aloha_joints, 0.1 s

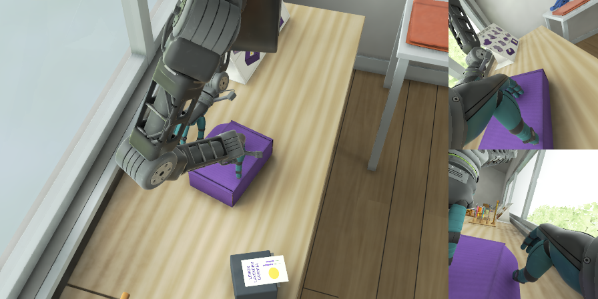R joints 6 29 -89 61 31 37 11, 163 -33 84, 1 59 -81, 60 64 47, 50, tips 15 14 125, 21 79 126, 4 79 125, -13 80 122. L joints 28 23 -131 89 148 28 -111, 7 15 93, -6 0 -100, -6 100 1, 90, tips 15 6 124, 21 -99 125, 4 -99 127, -12 -100 121. Torso joints 714. Base. Camera -103 1045 1455, 9 -61 -78, -99 -12 -2
[0.488, 0.393, -2.286, 1.553, 2.591, 0.492, -1.946, 0.94, 0.015, 0.006, 0.124, 0.021, -0.099, 0.125, 0.004, -0.099, 0.127, -0.012, -0.100, 0.121, 0.111, 0.509, -1.561, 1.062, 0.548, 0.652, 0.197, 0.52, 0.015, 0.014, 0.125, 0.021, 0.079, 0.126, 0.004, 0.079, 0.125, -0.013, 0.080, 0.122, 0.714, 0.000, 0.000, 0.000]

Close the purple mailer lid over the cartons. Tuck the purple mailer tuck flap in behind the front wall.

[0.475, 0.461, -2.254, 1.622, 2.495, 0.477, -1.906, 0.92, 0.015, 0.006, 0.124, 0.021, -0.099, 0.125, 0.004, -0.096, 0.127, -0.013, -0.099, 0.122, 0.107, 0.511, -1.558, 1.067, 0.549, 0.648, 0.191, 0.52, 0.015, 0.015, 0.125, 0.021, 0.079, 0.126, 0.004, 0.079, 0.125, -0.013, 0.080, 0.122, 0.714, 0.000, 0.000, 0.000]
